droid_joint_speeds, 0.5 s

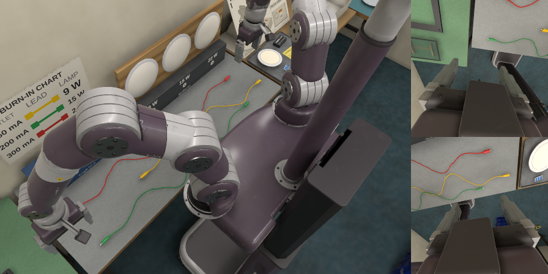R joints 31 21 20 108 0 31 -30, 372 -370 269, 0 0 -100, 0 -100 0, 94. L joints 56 18 24 105 0 32 -56, 266 484 275, 0 0 -100, 0 -100 0, 94. Torso joints 841. Base. Camera -115 468 1118, 33 -44 -84, -73 -68 6

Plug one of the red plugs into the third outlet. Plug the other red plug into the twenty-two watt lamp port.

[0.00, 0.00, 0.00, 0.00, 0.00, 0.00, 0.00, 0.00, 0.00, 0.00, 0.00, 0.00, 0.00, 0.00, 0.00, 0.00, 0.000, 0.065, 0.008, 0.066]
